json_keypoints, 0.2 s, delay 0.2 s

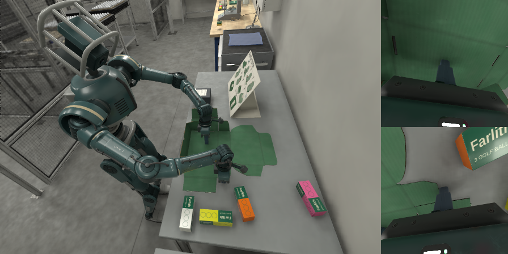R 590 -232 892, 0 -1 -100, -2 -100 1, 0. L 497 8 895, 0 -17 -98, -2 -98 17, 0. Base. Camera 572 -685 1701, -16 70 -69, 99 11 -11
{"right": {"points": [590.5, -231.0, 1012.1, 590.6, -222.3, 892.0, 590.3, -242.3, 892.2]}, "left": {"points": [497.3, 28.7, 1013.2, 497.1, -2.0, 896.7, 497.5, 17.7, 893.3]}, "base": [0.0, 0.0, 0.000]}

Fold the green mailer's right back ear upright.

{"right": {"points": [591.4, -221.6, 1021.1, 590.8, -211.9, 901.1, 590.6, -231.9, 901.2]}, "left": {"points": [498.0, 28.7, 1001.2, 497.1, -2.1, 884.7, 497.5, 17.6, 881.2]}, "base": [0.0, 0.1, 0.000]}
